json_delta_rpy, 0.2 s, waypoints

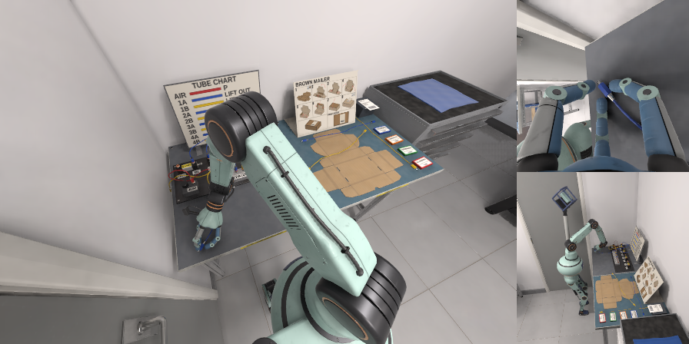R 277 327 18, -51 54 -67, 46 -49 -74, 25, tips 0 -21 147, 18 9 146, -18 9 146. Base. Head -20 53. Camera 38 184 709, 56 -21 -80, -34 -94 0

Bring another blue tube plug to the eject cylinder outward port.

{"arm": {"position": {"x": -1.0, "y": 0.5, "z": -1.7}, "rotation": {"roll": 0.0, "pitch": 0.1, "yaw": 0.2}, "grip": 0.17, "thumb": {"thumb_x": 0.0, "thumb_y": 3.5, "thumb_z": -0.5}, "index": {"index_x": -1.5, "index_y": 1.1, "index_z": 1.0}, "middle": {"middle_x": 2.5, "middle_y": 1.6, "middle_z": 0.6}}, "base": {"forward": 0.0, "left": 0.1, "turn_left": 0.0}}
